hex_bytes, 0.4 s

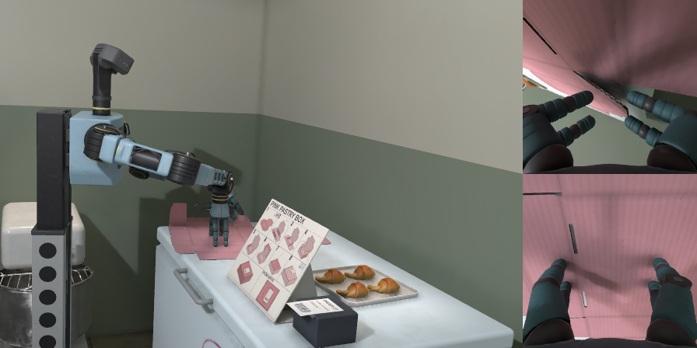R -119 598 2018, 0 100 0, -21 0 98, 112, tips 18 -66 131, 19 66 131, -19 66 131, -19 -66 131. L -49 591 2298, 67 68 -31, 2 40 92, 37, tips 19 27 111, 19 -26 111, -19 -26 111, -19 27 111. Base. Camera 612, 1 17 99, 100 -6 0

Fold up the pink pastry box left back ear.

80080080080080080018280080080080080080080080C80080080080078F7F78415676864DDAAD800800800800800800800800800800800800800800800
